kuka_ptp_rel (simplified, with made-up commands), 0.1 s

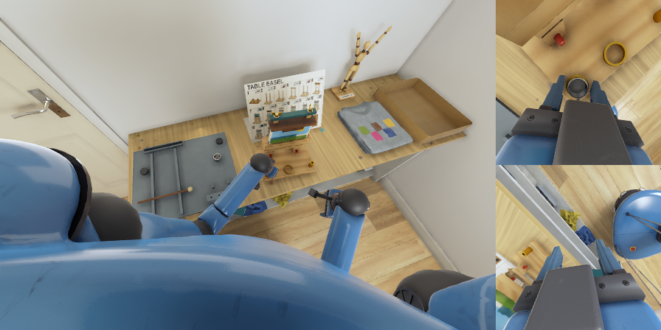R joints 6 -17 135 0 -103 85, 360 -244 854, 25 -2 -97, -97 2 -25, 66. L joints -28 4 100 -1 -79 2, 499 -4 791, 38 -18 -91, -44 -90 -1, 50. Torso joints 650. Base. Camera 94 14 1558, 47 10 -88, 21 -98 0

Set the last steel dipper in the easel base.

L: PTP_REL {A1 -0.04, A2 -0.04, A3 0.15, A4 -0.02, A5 -0.12, A6 0.04}
